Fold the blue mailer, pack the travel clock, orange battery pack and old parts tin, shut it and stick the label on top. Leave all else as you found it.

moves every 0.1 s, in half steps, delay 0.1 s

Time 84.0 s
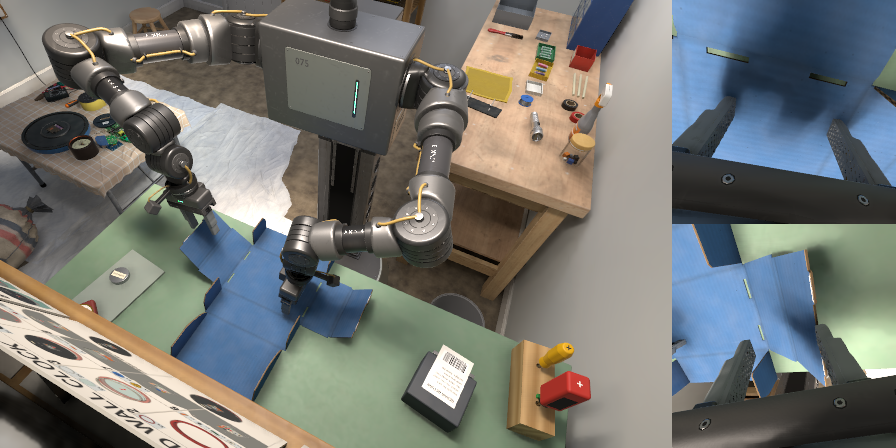C552 R421696395515598487412519543060e365609439 L479729364488599505459500409090e542635350

R548494497504576493500e531490465
R553504495502580492500
R559510496502580492500
R567516498501578489497
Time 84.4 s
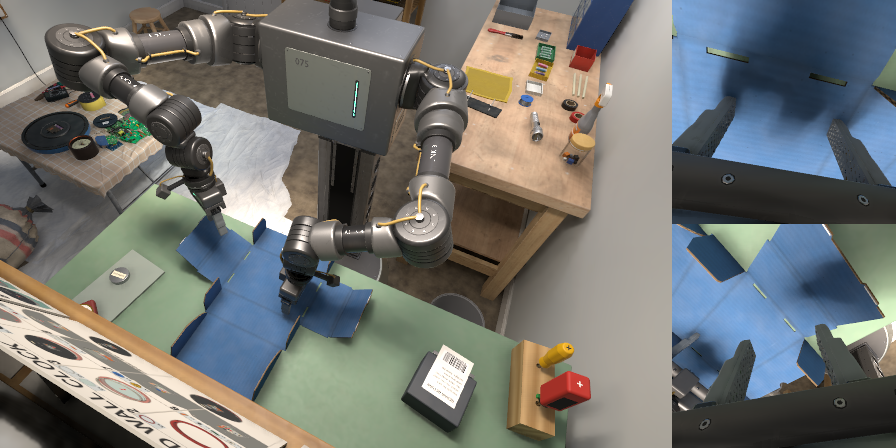C552 R431694395511598482447521582060e371606432 L479729364488599505459500409090e542635350

R579530502501574482500 L497516501
R590544506500570475500
R595554514498568471500e560556444
R593556517495566472500
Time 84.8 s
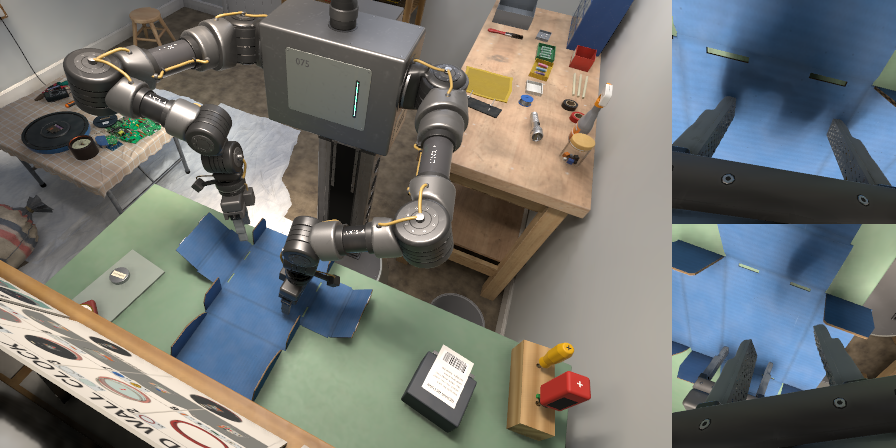C552 R448701396513596476499524597057e381612421 L479729364488599505459500409090e542635350

R585562529489550478500
R574570541484532484500
R566574550477520487500 L497514501
R557570550478514490500e638568453
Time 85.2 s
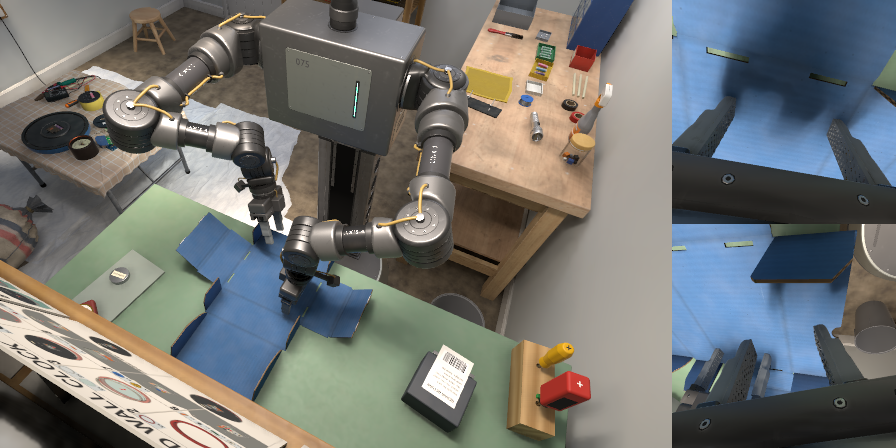C552 R466715403517591462533531589057e397626409 L479729364488599505459500409090e542635350

R535544531485508494500
R513516509
hold
hold
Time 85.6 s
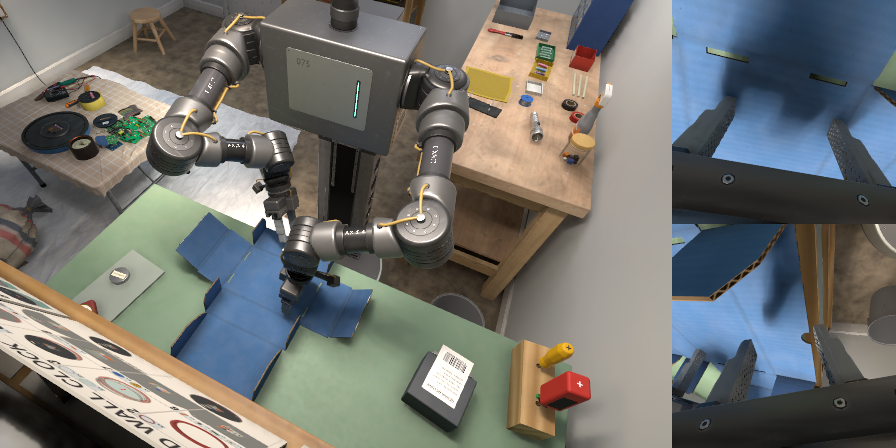C552 R472722408518586453538538584057e416636402 L479729364488599506459500409090e542635350

hold
hold
R501530498
R501554498
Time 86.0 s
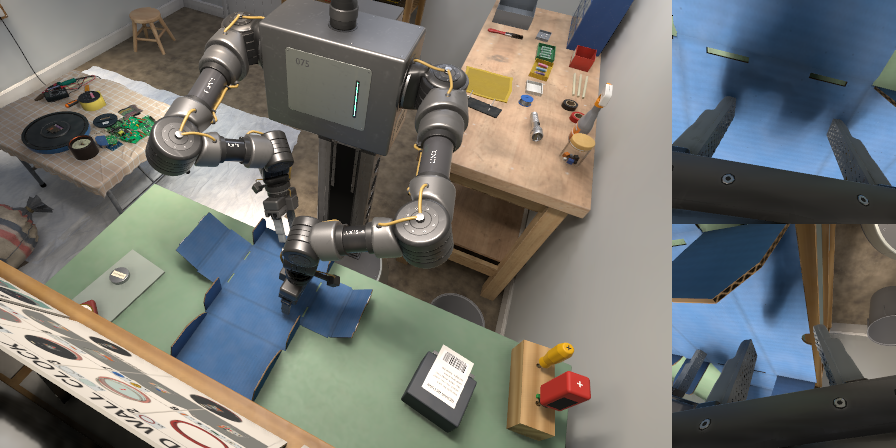C552 R472722408518587453538538585057e416636402 L479729364488599505459500409090e542635350

R492546489
R487514479
R490492481
R497482489498500499500
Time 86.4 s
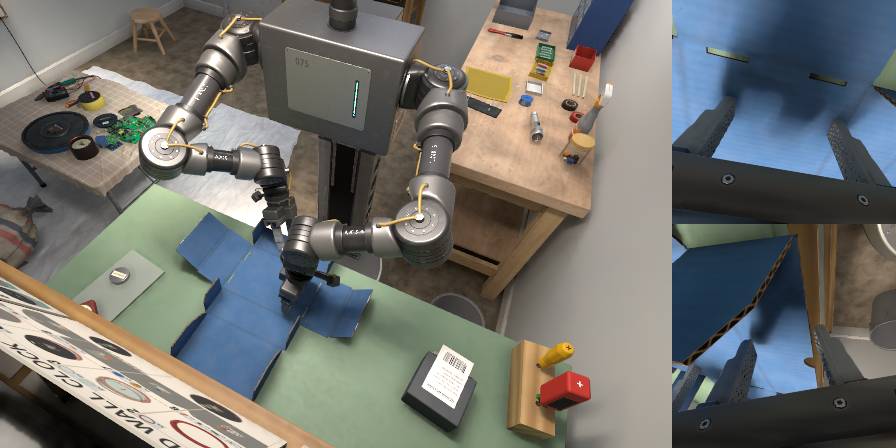C552 R471729406518587454538537585057e407646408 L479729364488599505459500409090e542635350

R499472493497500501500
R496468491
R493466487503502504497
R491464484509504505500
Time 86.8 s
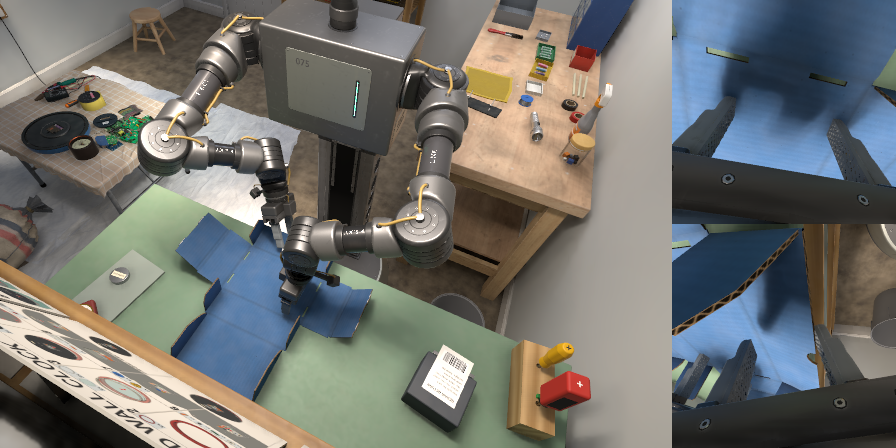C552 R470724405517587453538538584057e409640406 L479729364488599505460500409090e542635350

R490466476515506506500
R489470471518506505489
R482474470519506506500
R476480473521506507486
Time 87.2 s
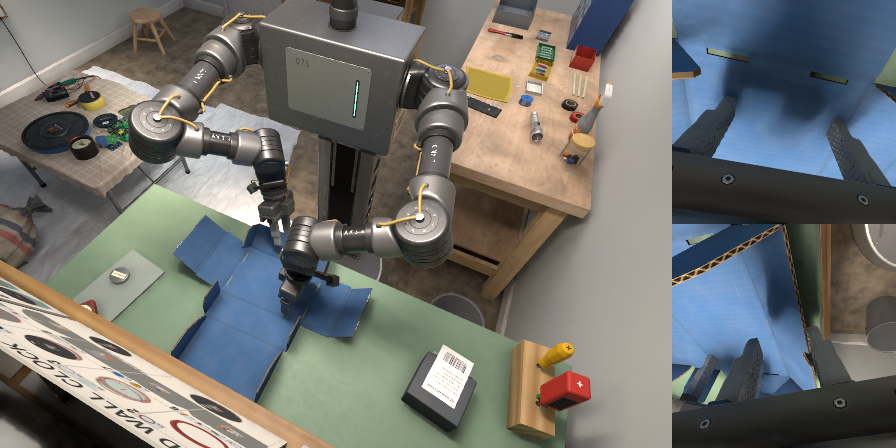C552 R469717402513592463539530587045e409629404 L479729364487599505460500408089e542635350

R473486474524504506500
R475492475528504504489
R473498474530504500500
R476506478528502495495e467494514 L504514502
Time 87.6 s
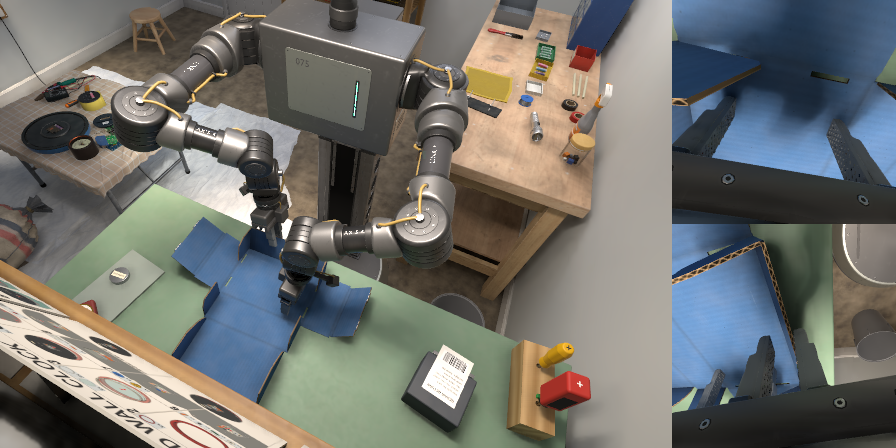C552 R464714398509598481540514590021e403622406 L479729364487599505460500408089e542635350

R482528492522500494500
R490544506514500496500
R495536509
R496516503
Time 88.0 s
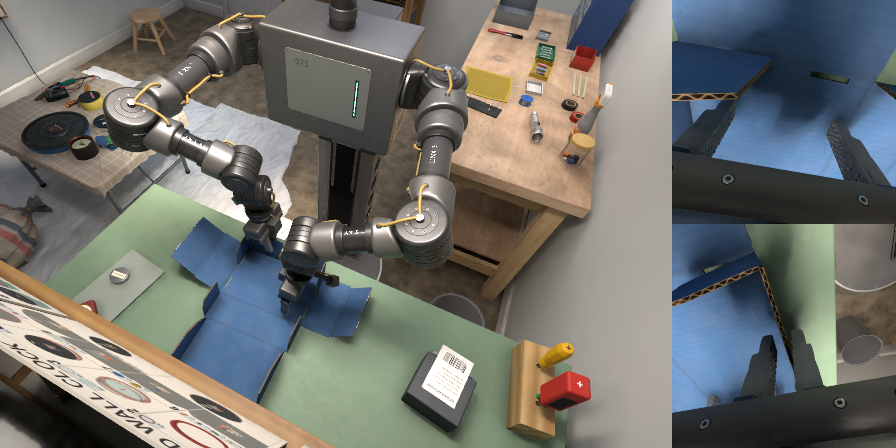C552 R461720397513599494541500591016e398625409 L479729364487599505460500408089e542635350

R496504498500502500484
hold
R499502502503500499500
hold
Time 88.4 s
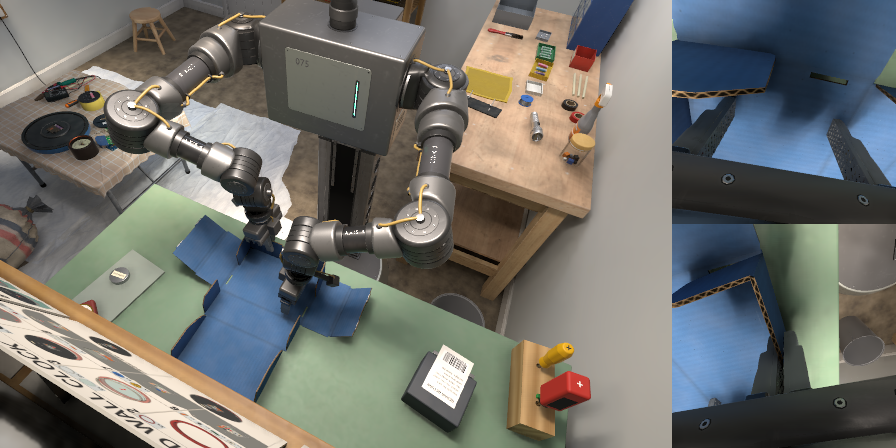C552 R461721397512599493541501591003e398626409 L479729365487599506459500409090e542635350

hold
hold
L500468496
L500424488498502499460
L494398478497506501460
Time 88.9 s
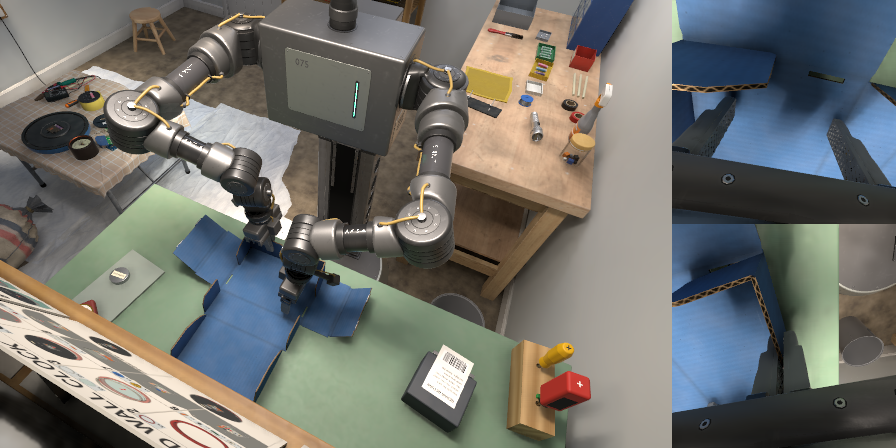C552 R461721397513599493540501591003e398626409 L479725364487599506459500409090e542634350

R500502504 L494406474496514500460
L495438468489534496463e488436500
L496468461481556494500
L496488457476566494500
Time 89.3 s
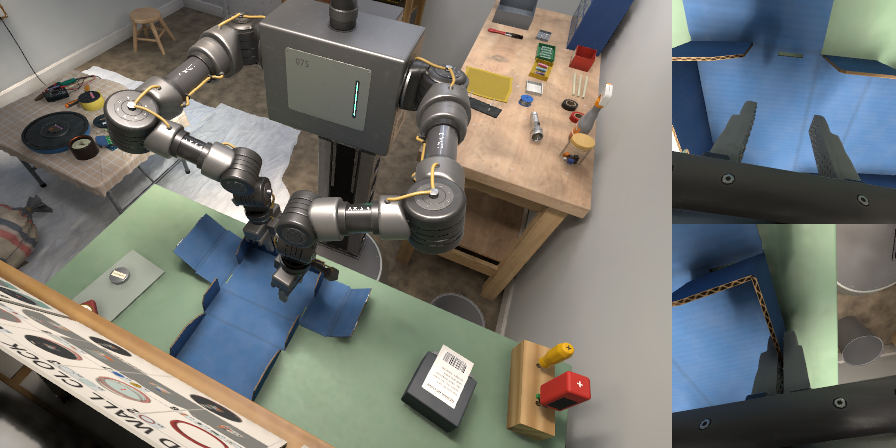C552 R461721397513599493541501591003e398626409 L478709358489599501444495417046e542620349

L497494452476568494500
L498496451476568494500
L498496449476568494500
L498496451475568495500
